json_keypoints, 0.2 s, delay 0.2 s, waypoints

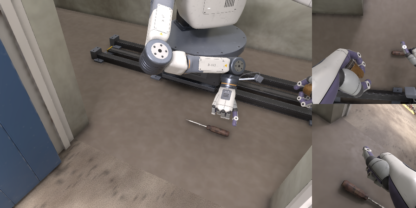R 461 -84 94, 6 8 -99, 75 -66 -1, 0, tips 54 100 78, 23 47 56, 5 45 53, -12 42 47, -29 47 55. L 564 84 284, -74 -8 -66, -67 15 73, 9, tips 15 -30 123, 22 -52 99, 3 -58 116, -12 -51 94, -20 -31 78. Base. Camera 977 -542 746, -71 22 -67, 29 96 1
{"right": {"points": [453.5, -94.4, 213.6, 453.3, -77.7, 94.3, 468.3, -91.0, 94.1], "thumb": [53.7, 100.2, 77.9], "index": [23.1, 46.6, 56.3], "middle": [4.9, 44.8, 53.4], "ring": [-12.2, 42.2, 46.9], "little": [-29.2, 46.5, 54.6]}, "left": {"points": [653.2, 94.2, 363.4, 554.2, 86.2, 294.5, 573.8, 81.9, 273.0], "thumb": [14.6, -30.5, 122.8], "index": [21.9, -52.3, 99.1], "middle": [3.2, -57.6, 116.3], "ring": [-11.6, -50.7, 93.8], "little": [-19.8, -30.8, 78.3]}, "base": [0.0, 0.0, 0.000]}

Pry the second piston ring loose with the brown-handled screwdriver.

{"right": {"points": [441.4, -96.1, 208.0, 435.0, -90.2, 87.9, 449.5, -103.9, 88.1], "index": [23.6, 48.4, 54.8], "middle": [4.9, 46.5, 52.6], "ring": [-12.6, 43.9, 47.3], "little": [-29.2, 46.6, 53.6]}, "left": {"points": [653.6, 94.2, 364.1, 557.8, 85.0, 291.7, 571.2, 82.1, 277.1], "thumb": [12.1, -37.1, 121.7], "index": [21.7, -51.5, 98.2], "middle": [3.3, -56.6, 116.0], "ring": [-11.3, -47.7, 90.8], "little": [-16.7, -31.9, 79.2]}}
